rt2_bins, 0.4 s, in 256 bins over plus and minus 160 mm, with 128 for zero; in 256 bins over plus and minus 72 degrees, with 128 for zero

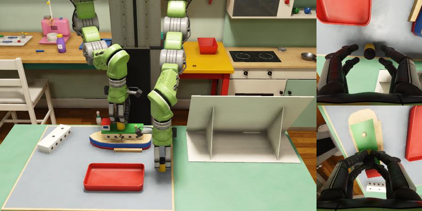R 446 -25 908, 0 0 -100, 98 -20 0, 4, tips 19 -10 147, 18 10 148, -18 12 148, -18 -12 147. L 597 137 835, 0 0 -100, -100 -3 0, 51, tips 19 34 147, 18 -33 147, -18 -33 146, -18 33 147. Base. Camera 1451 144 1585, -85 -2 -52, -2 100 0

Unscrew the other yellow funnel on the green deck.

0 128 128 128 128 127 151 255 128 137 123 128 114 122 128 114 121 128 142 121 128 128 158 128 128 128 153 128 128 128 128 128 128 128 128 128 128 128 128 128 128 128
